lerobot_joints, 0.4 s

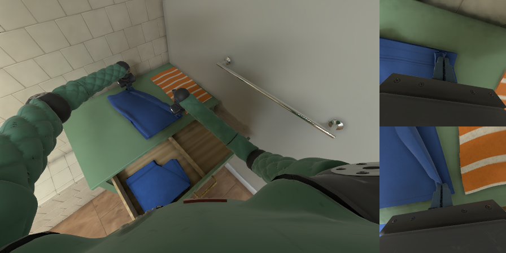R joints 23 18 -36 100 25 -90 10, 750 -68 849, 26 13 -96, 48 -88 1, 2. L joints 68 20 -87 44 63 -62 60, 1064 249 849, 26 14 -96, 48 -88 1, 3. Torso joints 858. Base. Camera 137 -15 1605, 54 -12 -83, -21 -98 0
{"right_j1.pos": 22.6, "right_j2.pos": 18.2, "right_j3.pos": -36.0, "right_j4.pos": 100.4, "right_j5.pos": 25.0, "right_j6.pos": -90.2, "right_j7.pos": 10.1, "right_grip.pos": 2, "left_j1.pos": 68.2, "left_j2.pos": 19.9, "left_j3.pos": -86.6, "left_j4.pos": 44.2, "left_j5.pos": 62.6, "left_j6.pos": -62.3, "left_j7.pos": 60.1, "left_grip.pos": 2, "t1.pos": 858.0, "forward.pos": 0.0, "left.pos": 0.0, "turn_left.pos": 0.0}

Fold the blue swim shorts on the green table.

{"right_j1.pos": 22.6, "right_j2.pos": 18.1, "right_j3.pos": -36.0, "right_j4.pos": 100.3, "right_j5.pos": 25.0, "right_j6.pos": -90.2, "right_j7.pos": 10.1, "right_grip.pos": 19, "left_j1.pos": 68.2, "left_j2.pos": 19.7, "left_j3.pos": -86.6, "left_j4.pos": 43.8, "left_j5.pos": 62.7, "left_j6.pos": -62.3, "left_j7.pos": 59.8, "left_grip.pos": 18, "t1.pos": 857.9, "forward.pos": 0.0, "left.pos": 0.0, "turn_left.pos": 0.0}
